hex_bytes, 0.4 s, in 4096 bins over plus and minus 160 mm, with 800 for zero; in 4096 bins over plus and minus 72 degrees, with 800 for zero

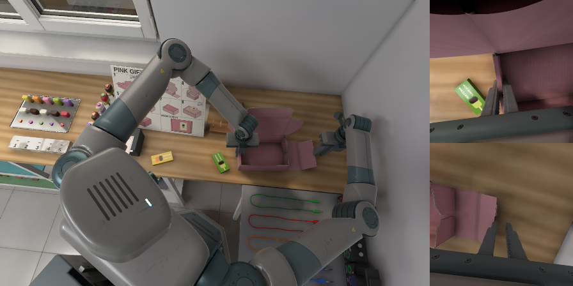R 470 1013 428, -16 99 0, 99 16 -2, 21. L 109 1025 430, -1 100 -1, 100 1 0, 9. Base. Camera 1056, 0 90 43, 100 0 0

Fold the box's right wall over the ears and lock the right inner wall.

8077337329147FE7FC9A5804801803800800800FFF800800800
